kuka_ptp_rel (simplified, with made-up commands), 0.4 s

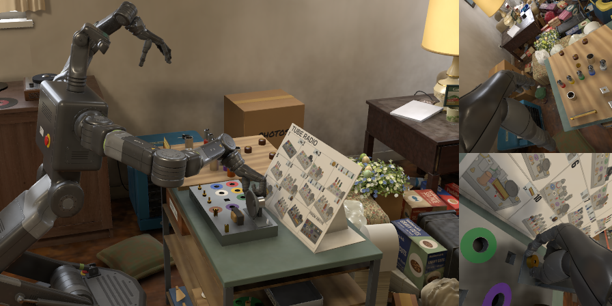R joints 91 73 -89 108 41 -81 56, 513 -467 62, -14 -36 -92, 93 -37 1, 4, tips 5 31 125, 28 56 125, 7 45 69, -10 42 61, -21 40 56. L joints 139 49 -77 111 95 -103 62, 434 192 404, 0 0 -100, -100 0 0, 96, tips 15 12 123, 21 -106 124, 4 -106 125, -13 -107 122, -28 -104 102. Torso joints 161. Base. Camera -415 -1997 1006, 44 81 -39, 88 -47 1

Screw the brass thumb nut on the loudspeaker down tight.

R: PTP_REL {A1 0.00, A2 0.05, A3 0.00, A4 0.05, A5 0.00, A6 0.01, A7 0.01}
R: GRIP(0.0)
R: SET_thumb({thumb_x 3.1, thumb_y 1.3, thumb_z -2.8})
R: SET_index({index_x -3.9, index_y 1.7, index_z -0.8})
SET_base({forward 0.0, left 0.0, turn_left 0.04})
